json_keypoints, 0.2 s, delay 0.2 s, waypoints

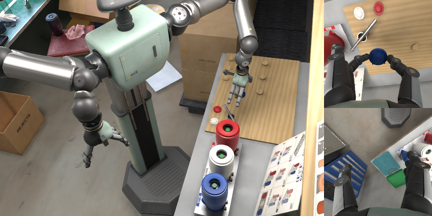R 383 -349 1368, -1 0 -100, 0 100 0, 126, tips 0 -75 145, 23 74 147, 0 74 147, -23 74 147. L 305 426 1000, 1 0 -100, -32 95 -1, 40, tips 0 30 145, 23 -88 141, 0 -28 146, -23 -84 143. Base. Camera 1053 -482 2300, -56 32 -76, 62 78 -12
{"right": {"points": [384.5, -348.7, 1488.0, 383.2, -422.3, 1368.4, 383.3, -276.2, 1367.6], "thumb": [0.0, -75.3, 145.1], "index": [23.0, 73.7, 146.7], "middle": [0.0, 73.7, 146.7], "ring": [-23.0, 73.7, 146.7]}, "left": {"points": [303.9, 426.7, 1119.6, 295.1, 454.8, 999.4, 314.1, 397.7, 999.8], "thumb": [0.0, 30.4, 144.8], "index": [23.0, -87.6, 141.0], "middle": [0.0, -27.6, 146.2], "ring": [-23.0, -83.9, 142.8]}, "base": [0.0, 0.0, 0.000]}

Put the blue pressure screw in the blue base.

{"right": {"points": [383.2, -348.9, 1488.1, 383.0, -421.9, 1368.1, 383.1, -275.8, 1368.2], "index": [23.0, 73.6, 146.8], "middle": [0.0, 73.6, 146.8], "ring": [-23.0, 73.6, 146.8]}, "left": {"points": [368.1, 341.2, 1169.9, 359.9, 362.5, 1049.9, 375.9, 319.5, 1050.0], "thumb": [0.0, 21.1, 142.8], "index": [23.0, -90.1, 139.6], "middle": [0.0, -16.1, 143.6], "ring": [-23.0, -83.6, 143.0]}, "base": [-0.1, -0.1, 0.000]}
